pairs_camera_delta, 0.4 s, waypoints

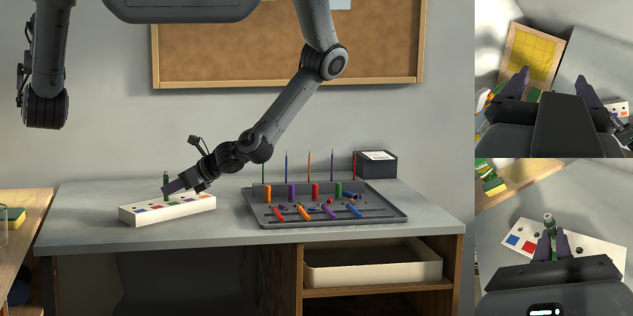R -188 86 1862, -81 42 42, 36 -21 91, 14. L -546 -177 1877, -23 79 57, 95 5 32, 94. Base. Camera 579, 0 -97 -23

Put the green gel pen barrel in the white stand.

R: position x=+0 y=+4 z=+2 rotation rx=+0.0 ry=+0.1 rz=-0.4 grip=+10 | L: position x=+0 y=+0 z=+0 rotation rx=+0.0 ry=+0.1 rz=+0.1 | base forward=+0 left=+0 turn_left=+0.0
